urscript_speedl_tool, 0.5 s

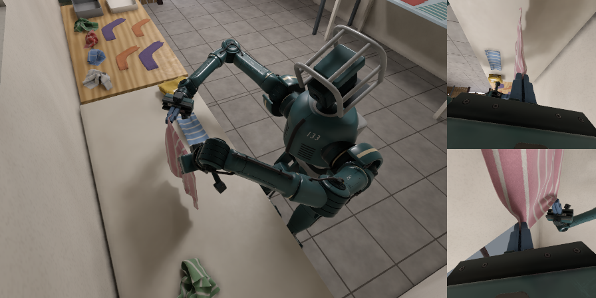R -184 663 681, -20 -8 -98, 97 13 -21, 2. L -88 651 481, -35 81 46, -89 -14 -43, 2. Base. Camera 1879, 1 77 64, 100 -1 0

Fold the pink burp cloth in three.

speedl(in_tool([-0.001, 0.002, 0.005, 0.51, 0.29, -0.02]), a=5) # right
rq_move(245) # right
speedl(in_tool([0.002, 0.005, 0.002, 0.00, 0.00, 0.00]), a=5) # left
rq_move(255) # left
set_base([0.000, 0.000, 0.000])
